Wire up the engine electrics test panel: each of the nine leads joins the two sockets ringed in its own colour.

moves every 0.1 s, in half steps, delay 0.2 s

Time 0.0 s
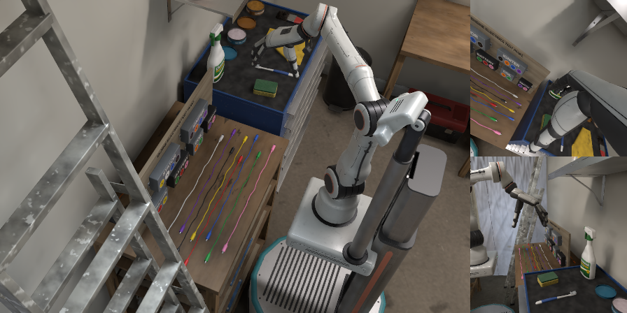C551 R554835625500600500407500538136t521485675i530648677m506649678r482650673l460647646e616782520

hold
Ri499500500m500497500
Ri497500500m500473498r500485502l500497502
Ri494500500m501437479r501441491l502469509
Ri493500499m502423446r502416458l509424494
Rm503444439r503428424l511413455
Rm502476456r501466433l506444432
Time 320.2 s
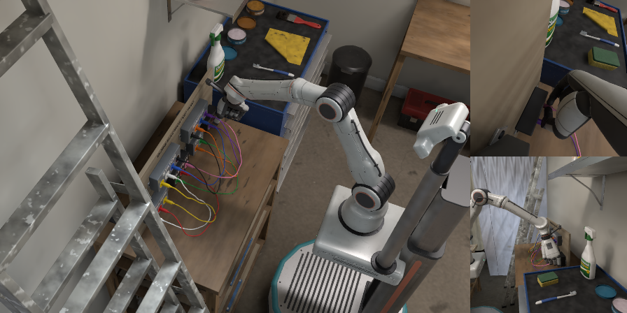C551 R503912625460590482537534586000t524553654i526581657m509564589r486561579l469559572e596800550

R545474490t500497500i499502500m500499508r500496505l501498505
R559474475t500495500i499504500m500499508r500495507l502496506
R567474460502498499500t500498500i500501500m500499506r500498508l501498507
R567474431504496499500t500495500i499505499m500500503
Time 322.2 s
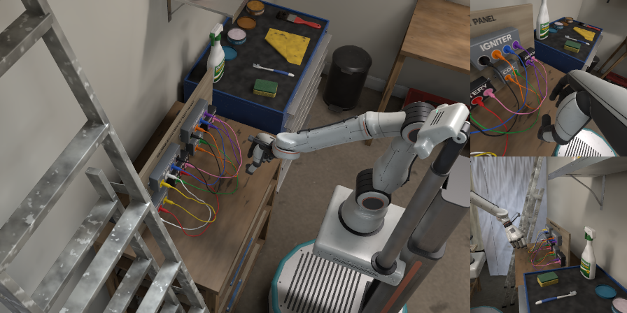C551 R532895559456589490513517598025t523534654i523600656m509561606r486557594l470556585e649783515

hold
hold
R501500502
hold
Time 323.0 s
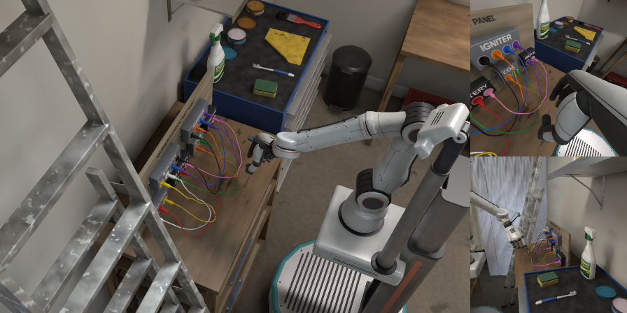C551 R532895559456589489513518598025t523534654i523600656m509561606r486557594l470556585e649783515

done
